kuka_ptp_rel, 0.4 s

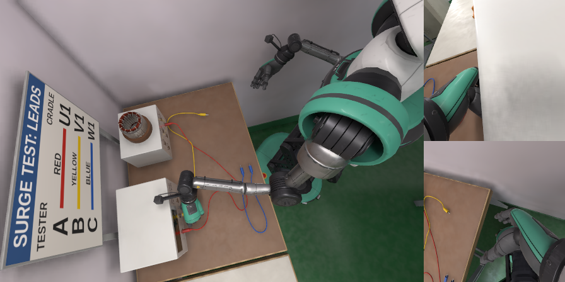R joints -8 16 -18 122 33 -80 81, 340 -25 943, -15 85 -51, 64 -31 -71, 96, tips 15 -12 123, 21 106 124, 4 106 125, -13 107 122, -28 104 102. L joints -5 18 36 93 -15 -99 120, 245 616 878, 26 19 -95, 87 -47 14, 1, tips 18 -35 106, 19 -56 107, 7 -45 63, -10 -43 55, -22 -42 50. Torso joints 396. Base. Camera 97 510 1751, 28 -22 -93, -77 -63 -9

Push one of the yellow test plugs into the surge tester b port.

R: PTP_REL {A1 0.21, A2 -0.13, A3 -0.19, A4 -0.17, A5 -0.19, A6 -0.08, A7 0.11}
L: PTP_REL {A1 2.74, A2 1.97, A3 -0.25, A4 -4.13, A5 0.25, A6 0.32, A7 -0.84}
L: GRIP(0.0)
L: SET_thumb({thumb_x 0.1, thumb_y -4.0, thumb_z -2.5})
L: SET_index({index_x 0.5, index_y 3.6, index_z -2.2})
